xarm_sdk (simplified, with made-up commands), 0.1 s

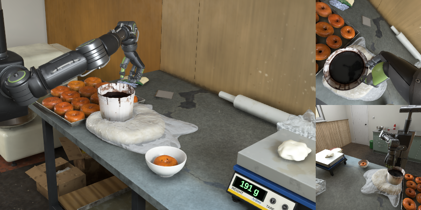R 568 -25 234, -45 2 -89, 89 0 -45, 33, tips 16 26 113, 25 75 114, 7 74 114, -11 75 111, -28 76 99. Camera -431 -1456 859, 58 71 -39, 78 -62 3
arm.set_servo_cartesian([568.1, -25.3, 233.7, -153.2, -0.9, 89.8])
arm.set_gripper_position(332)
arm.move_thumb(15.7, 25.7, 113.1)
arm.move_index(25.0, 74.8, 114.0)
arm.move_middle(6.7, 74.3, 113.9)
arm.move_ring(-11.0, 74.5, 111.2)
arm.move_little(-28.0, 75.8, 98.8)

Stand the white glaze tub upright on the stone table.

arm.set_servo_cartesian([576.0, -34.8, 220.8, -152.7, -1.0, 68.3])
arm.set_gripper_position(335)
arm.move_thumb(15.9, 25.7, 113.1)
arm.move_index(25.3, 74.3, 113.8)
arm.move_middle(6.8, 74.4, 113.9)
arm.move_ring(-11.0, 74.6, 111.2)
arm.move_little(-27.6, 75.5, 98.4)
